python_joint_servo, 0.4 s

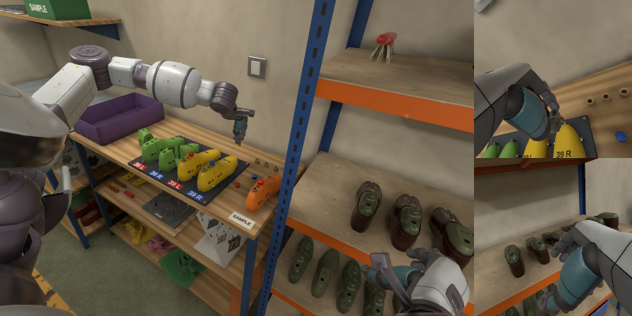R joints 71 79 -35 131 -132 48 -86, 689 -281 1082, 39 58 -71, 91 -38 19, 80, tips 21 8 153, 30 108 155, 6 108 154. L joints 146 61 -119 109 59 -79 92, 772 396 1007, 5 4 -100, -77 -64 -6, 9, tips 21 -43 152, 30 -75 154, 6 -70 153. Torso joints 391. Base. Camera 268 -335 1514, 47 68 -57, 84 -54 4
right.servo_j([1.246, 1.386, -0.611, 2.291, -2.296, 0.846, -1.503])
right.gripper.move(0.080)
right.move_thumb(0.021, 0.008, 0.153)
right.move_index(0.030, 0.108, 0.155)
right.move_middle(0.006, 0.108, 0.154)
left.servo_j([2.551, 1.059, -2.070, 1.910, 1.023, -1.380, 1.605])
left.gripper.move(0.009)
left.move_thumb(0.021, -0.043, 0.152)
left.move_index(0.030, -0.075, 0.154)
left.move_middle(0.006, -0.070, 0.153)
torso.move(0.391)
base.move(0.000, 0.000, 0.000)

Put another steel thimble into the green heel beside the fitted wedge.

right.servo_j([1.247, 1.385, -0.612, 2.291, -2.296, 0.849, -1.504])
right.move_thumb(0.022, 0.008, 0.153)
left.servo_j([2.585, 1.293, -2.053, 2.096, 0.960, -1.545, 1.647])
left.gripper.move(0.000)
left.move_thumb(0.023, -0.050, 0.150)
left.move_index(0.030, -0.068, 0.151)
